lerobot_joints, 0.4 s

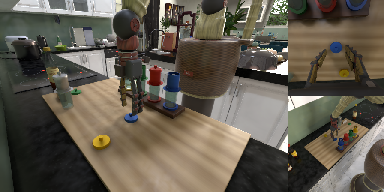R joints -3 40 34 71 0 35 2, 672 40 76, -1 0 -100, -3 100 0, 69. Torso joints 419. Camera 952 423 341, -61 -66 -43, -74 67 1
{"j1.pos": -3.4, "j2.pos": 39.5, "j3.pos": 34.5, "j4.pos": 71.5, "j5.pos": 0.2, "j6.pos": 34.6, "j7.pos": 1.6, "grip.pos": 52, "t1.pos": 419.4}

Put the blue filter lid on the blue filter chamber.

{"j1.pos": -3.4, "j2.pos": 40.5, "j3.pos": 34.9, "j4.pos": 71.0, "j5.pos": 0.3, "j6.pos": 33.2, "j7.pos": 1.6, "grip.pos": 52, "t1.pos": 419.4}
